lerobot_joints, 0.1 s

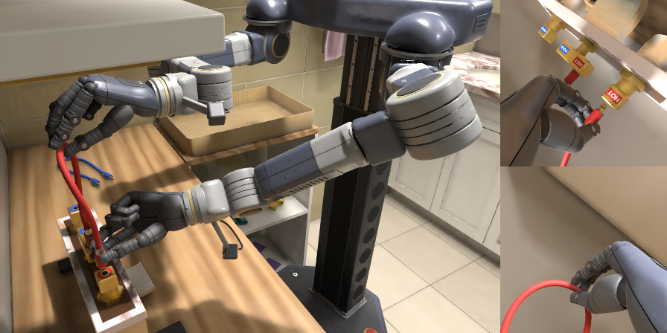R joints -3 88 -81 68 -6 -78 83, 696 64 1199, 82 -9 -57, 57 -7 82, 5, tips 16 34 126, 25 56 127, 8 53 127, -10 43 56, -22 42 51. L joints 31 96 -124 87 -32 -33 39, 690 98 1028, 99 16 -1, -15 96 25, 6, tips 23 -34 124, 24 -59 127, 6 -52 125, -10 -42 56, -22 -41 51. Torso joints 577. Base. Camera 804 583 1432, -55 -66 -50, -77 64 0
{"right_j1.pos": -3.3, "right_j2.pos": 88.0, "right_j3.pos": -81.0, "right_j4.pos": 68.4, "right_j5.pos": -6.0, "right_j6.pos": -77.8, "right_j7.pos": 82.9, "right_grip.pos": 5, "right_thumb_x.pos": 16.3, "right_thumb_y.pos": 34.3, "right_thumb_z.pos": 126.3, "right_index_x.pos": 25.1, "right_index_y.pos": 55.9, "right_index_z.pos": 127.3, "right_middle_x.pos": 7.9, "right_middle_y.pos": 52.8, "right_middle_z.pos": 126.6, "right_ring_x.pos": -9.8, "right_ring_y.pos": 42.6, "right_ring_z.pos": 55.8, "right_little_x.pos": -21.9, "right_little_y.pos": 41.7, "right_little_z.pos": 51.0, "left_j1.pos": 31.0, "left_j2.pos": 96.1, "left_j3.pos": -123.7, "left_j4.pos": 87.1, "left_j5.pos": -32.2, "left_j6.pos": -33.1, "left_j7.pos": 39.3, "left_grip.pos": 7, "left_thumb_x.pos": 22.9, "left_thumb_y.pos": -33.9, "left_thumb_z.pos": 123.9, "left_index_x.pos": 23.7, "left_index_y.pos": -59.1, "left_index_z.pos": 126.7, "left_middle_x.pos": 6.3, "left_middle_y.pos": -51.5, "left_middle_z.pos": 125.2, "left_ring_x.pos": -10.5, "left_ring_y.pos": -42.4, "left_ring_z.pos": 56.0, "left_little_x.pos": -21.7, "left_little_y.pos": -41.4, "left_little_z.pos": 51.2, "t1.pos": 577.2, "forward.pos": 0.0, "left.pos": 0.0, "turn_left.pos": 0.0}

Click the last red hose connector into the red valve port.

{"right_j1.pos": -3.4, "right_j2.pos": 87.9, "right_j3.pos": -81.1, "right_j4.pos": 68.3, "right_j5.pos": -5.7, "right_j6.pos": -77.6, "right_j7.pos": 82.8, "right_grip.pos": 0, "right_thumb_x.pos": 17.4, "right_thumb_y.pos": 63.1, "right_thumb_z.pos": 115.3, "right_index_x.pos": 21.1, "right_index_y.pos": 39.6, "right_index_z.pos": 120.9, "right_middle_x.pos": 5.4, "right_middle_y.pos": 41.4, "right_middle_z.pos": 119.9, "right_ring_x.pos": -10.0, "right_ring_y.pos": 42.6, "right_ring_z.pos": 55.8, "right_little_x.pos": -21.5, "right_little_y.pos": 41.7, "right_little_z.pos": 51.0, "left_j1.pos": 30.9, "left_j2.pos": 96.3, "left_j3.pos": -123.7, "left_j4.pos": 87.1, "left_j5.pos": -31.9, "left_j6.pos": -33.0, "left_j7.pos": 39.2, "left_grip.pos": 0, "left_thumb_x.pos": 23.1, "left_thumb_y.pos": -81.4, "left_thumb_z.pos": 94.9, "left_index_x.pos": 17.7, "left_index_y.pos": -28.7, "left_index_z.pos": 111.6, "left_middle_x.pos": 3.8, "left_middle_y.pos": -29.4, "left_middle_z.pos": 110.1, "left_ring_x.pos": -10.7, "left_ring_y.pos": -42.6, "left_ring_z.pos": 55.5, "left_little_x.pos": -21.3, "left_little_y.pos": -41.4, "left_little_z.pos": 51.3, "t1.pos": 577.1, "forward.pos": 0.0, "left.pos": -0.1, "turn_left.pos": 0.0}
